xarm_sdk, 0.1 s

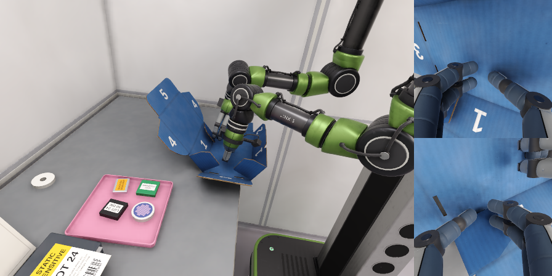R 474 -121 36, 23 41 -88, 9 90 44, 15, tips 0 -17 146, 12 14 146, -12 15 147. L 426 -34 26, 9 -49 -87, 19 86 -46, 13, tips 0 15 146, 12 -15 147, -12 -15 146. Base. Camera 413 665 512, 11 -84 -53, -98 -17 6
right.set_servo_cartesian([473.6, -121.4, 35.8, 153.8, 10.0, 169.3])
right.set_gripper_position(98)
right.move_thumb(0.0, -16.8, 146.0)
right.move_index(11.5, 14.4, 146.4)
right.move_middle(-11.5, 15.1, 146.9)
left.set_servo_cartesian([426.3, -33.7, 26.0, -152.0, 9.8, 172.5])
left.set_gripper_position(85)
left.move_thumb(0.0, 15.1, 145.5)
left.move_index(11.5, -14.8, 146.7)
left.move_middle(-11.5, -14.7, 146.5)
base.move(0.0, 0.0, 0.0)

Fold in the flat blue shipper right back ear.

right.set_servo_cartesian([476.2, -122.1, 34.4, 153.8, 9.9, 169.3])
right.set_gripper_position(101)
right.move_thumb(0.0, -17.3, 146.1)
right.move_index(11.5, 15.4, 146.6)
right.move_middle(-11.5, 15.4, 146.6)
left.set_servo_cartesian([426.0, -32.7, 19.6, -152.1, 9.5, 172.5])
left.set_gripper_position(208)
left.move_thumb(0.0, 33.1, 149.5)
left.move_index(11.5, -14.9, 147.0)
left.move_middle(-11.5, -15.0, 146.8)
base.move(0.1, 0.0, 0.0)
